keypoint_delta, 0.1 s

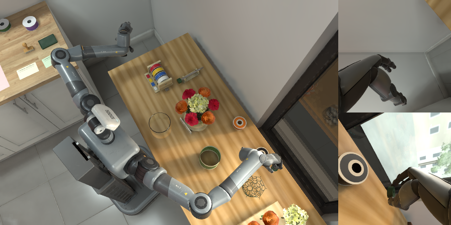R 481 1471 273, 38 80 -47, 89 -19 41, 13, tips 16 26 124, 25 66 125, 6 45 64, -14 43 56. L -359 1423 1116, -59 71 38, -53 1 -85, 84, tips 17 3 124, 28 -97 125, 6 -97 124, -13 -40 67. Base. Camera 1558, -4 93 37, 100 4 0

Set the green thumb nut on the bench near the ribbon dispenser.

R462457505510512534485516524t502513497i499487496m500500500r500500500 L500500500502500504497500496t500499500i500500500m500500500r500500499 B500500500
